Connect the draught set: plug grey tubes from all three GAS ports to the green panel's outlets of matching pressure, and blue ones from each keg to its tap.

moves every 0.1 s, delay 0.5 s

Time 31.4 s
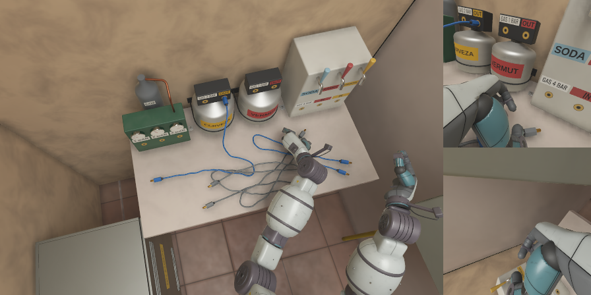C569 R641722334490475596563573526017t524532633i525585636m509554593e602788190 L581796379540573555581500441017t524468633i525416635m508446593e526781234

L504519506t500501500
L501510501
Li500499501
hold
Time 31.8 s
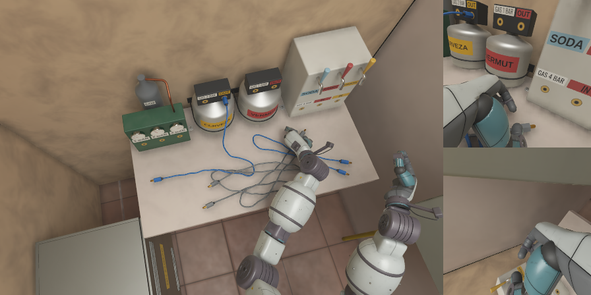C569 R641722334490475596563573526017t524532633i525585636m509554593e602788190 L586803385539573555581500442014t524466633i526418635m508446592e529778239

Lt497501501
Lt496501501
hold
Lt495500500
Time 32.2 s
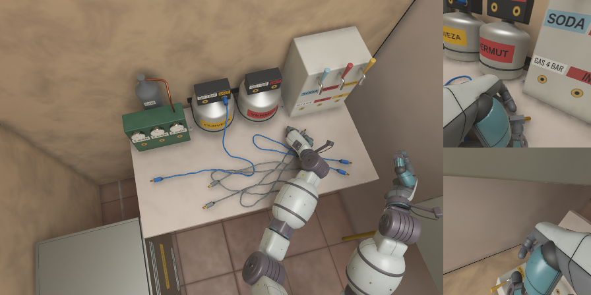C569 R641721334490475596563573526017t524532633i525585636m509554593e602788190 L588810388539573555582500442015t526466633i526417635m508446593e533777241

hold
Lt497497500i500504500
L499504500t498495500i500505500
Li500505500
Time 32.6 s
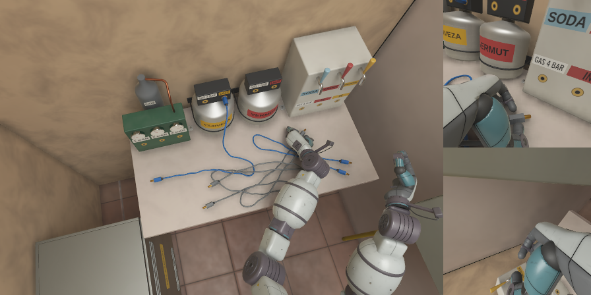C569 R641722334490475596563573526017t524532633i525585636m509554593e602788190 L589810388539574555582499442015t527466633i526417635m508446593e534777241

Li501505500
Li501505500
Li501505500
Lt497497499i500505500
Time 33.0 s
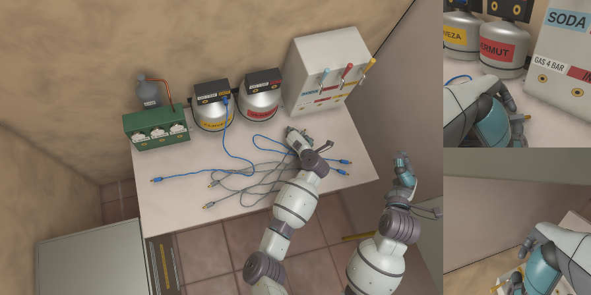C569 R641722334490475596563573526017t524532633i525585636m509554593e602788190 L589810388539574555582499442014t526466633i526418635m508446593e534777242

Lt497495499i500505500
Lt498498499i500500499
Lt499496498i501504498m500500499
L498497500501500500500t499495498i501505498m500500498
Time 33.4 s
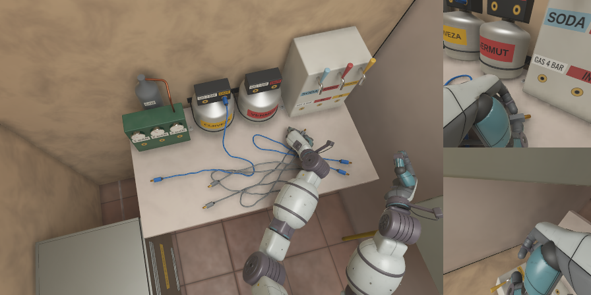C569 R642722334490475596563573526017t524532633i525585636m509554593e602788190 L589810388539574555582499442008t527463634i527424636m508446593e534777242

L498486500501499500500m500500498
L497470499501498499500m500500498e488493507
L497457496500496499500i501505498m500500498e482487512
L494451493499495498500t500494498i501505498m500500498e485488512
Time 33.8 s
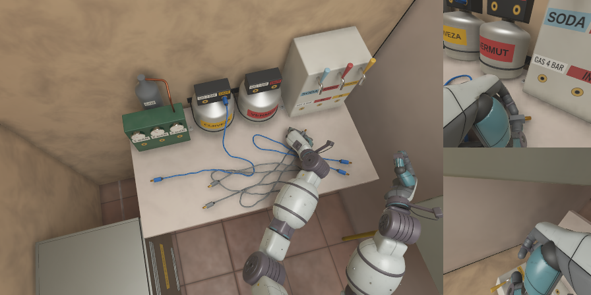C569 R641722334490475596563573526017t524532633i525585636m509554593e602788190 L589810388539574555582499442005t526462634i527428636m509446592e534777242

L494452491498494498500t500493497i501506497m500500498e494493508
L490453490498494498500m500500498e496495506
L484454488498494498500t501493497i501507496e497497503
L475459486497493497500t501492497i501508496e497501497
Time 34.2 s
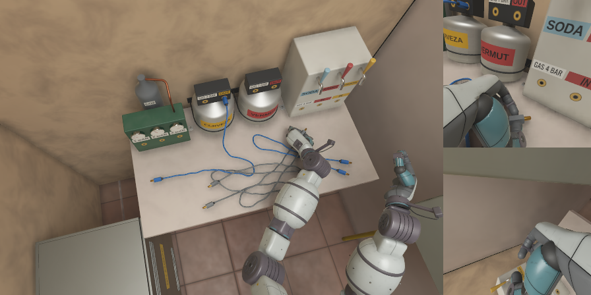C569 R641722334490475596563573526017t524532633i525585636m509554593e602788191 L588805388539573556583499444004t525461634i527429636m509446590e532777242

L467466484497492497500m500500499
L462471484498492497500t501491497i502509496
L458476484498492498500
L455481484498492498500t501491496i502510494m500500499e479501493
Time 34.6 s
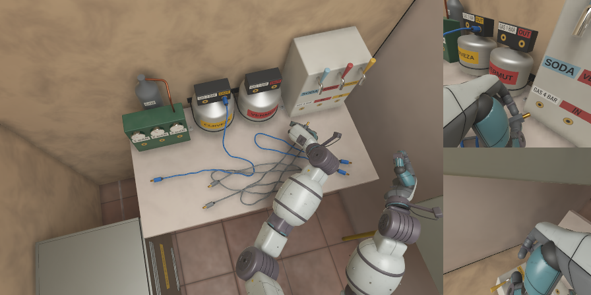C569 R641722334490475596563573526017t524532633i525585636m509554593e602788190 L585785385536573558587497450003t524461633i527429636m509446588e528773246

L454485483497492497500e478500492
L452488484497492497500t501490495i502511493m500500499e478501491
L452489485498492497500e480501491
L451492485497491497500t501488495i502512493m500500499e480501491
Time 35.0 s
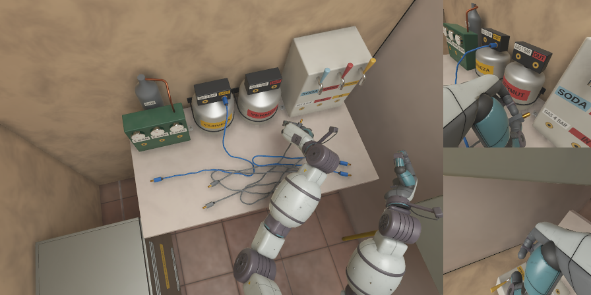C569 R641722334489475596563573526017t524532633i525585636m509554593e602788190 L573770379533573560591491460003t524460633i527429636m509446587e525774244

L452494485497491497500m500500498e481500490
L451494486498491498500i503513492e481500490
L452497486498491498500t501487495i503514492m500500498e481500489
L451500486497491497500t501488495i503513492m500499497e482500489
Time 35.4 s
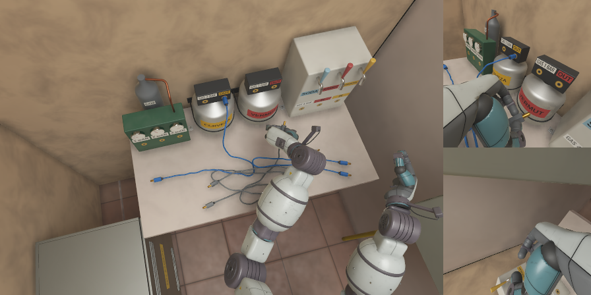C569 R641721334489475596563573526017t524532633i525585636m509554593e602788190 L554763372530573562595486470003t524460633i527429636m509446586e516774241

L451499487497492497500t501490496i501512493e483499490
L451503487497492497500m500499497e482500489
L452507488498492497500m500500497e483501488
L452509489498491498500m500500498e484501487
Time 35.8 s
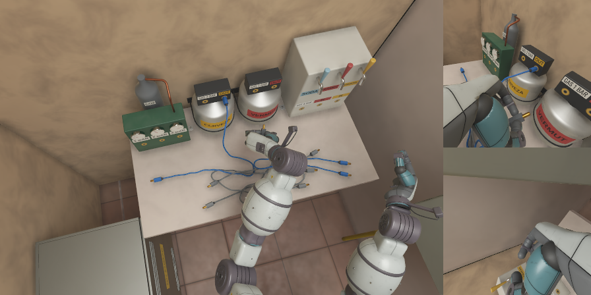C569 R641721334489475596563573526017t524532633i525585636m509554593e602788190 L534759367525573563597482482003t525460633i527429636m509446584e508775237

L452511490498491498500e485500487
L453517491498492498500e487501487
L454520492498492497500e488502486
L456524493498492497500e490502487
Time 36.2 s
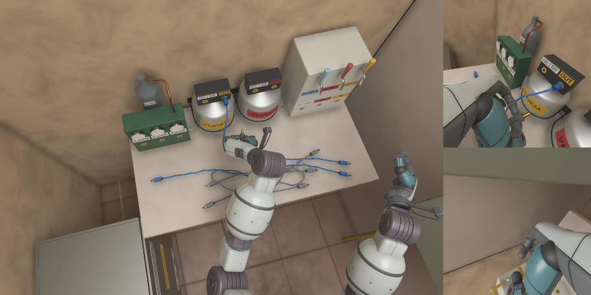C569 R641722334489475596563573526017t524532633i525585636m509554593e602788190 L514760361521575563597477495003t525460633i528429636m509445581e500775232

L458527494498492498500t501488495i502513492e492502488
L460531495498493498500t501486494i502515491e493503489
L461532497498493498500t501484492i503517489e494502491
L462532501498493498500t502481491i504519488e495500496
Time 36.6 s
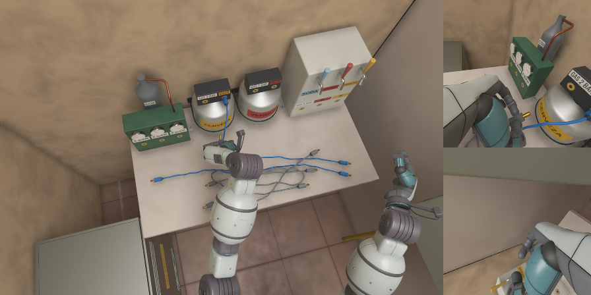C569 R641722334489475596563573526017t524532633i525585636m509554593e602788190 L494764357517575564596473507003t525460634i528429636m509445579e494775227

L463532507499493498500t502480490i505520487e497497501
L465531513499494499500t502479490i505521486
L470527521499495499500t502479489
L478520524499496499500i505522485
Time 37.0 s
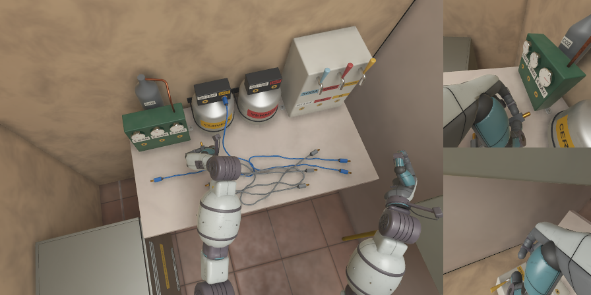C569 R641722334489475596563573526017t524532633i525585636m509554593e602788190 L476775355513576563594469517003t525460634i527429636m509445579e491776221

L487513522t502478489
L494505515
L498501507
Lt502479489
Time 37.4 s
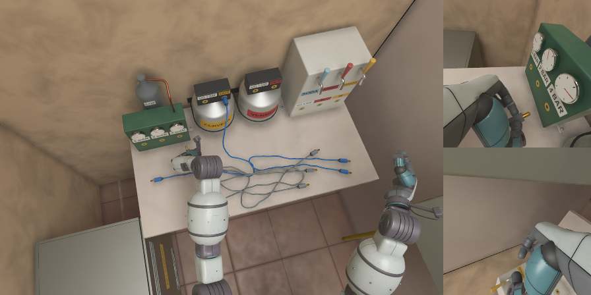C569 R641722334490475596563573526017t524532633i525585636m509554593e602788190 L461788357510577563590467527003t525460634i527429636m509445579e489775222

Lt501483491i504518488m500499499
Lt500487494i503515491m500499498
Lt500490495i503512493
hold
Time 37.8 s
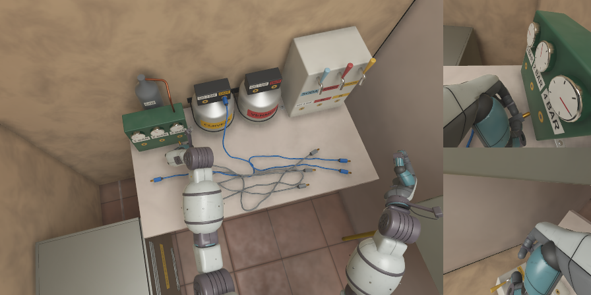C569 R641722334490475596563573526017t524532633i525585636m509554593e602788190 L454795366509578562589466530003t525460634i527429636m509445579e491772229

Lm500500501
L500500500
hold
L500500501497501501500t500487494i501514491
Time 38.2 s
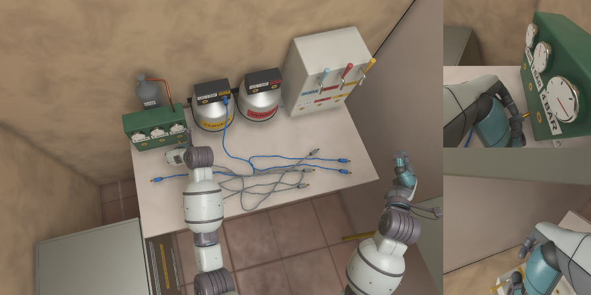C569 R641722334490475596563573526017t524532633i525585636m509554593e602788190 L454795366509578562589466530003t525460634i527429636m509444578e491771230

L500499502490504503500t500485493i501516490
L499497503484507504500t500488495i501513492
L499497503482508505500
L500498503481508505500
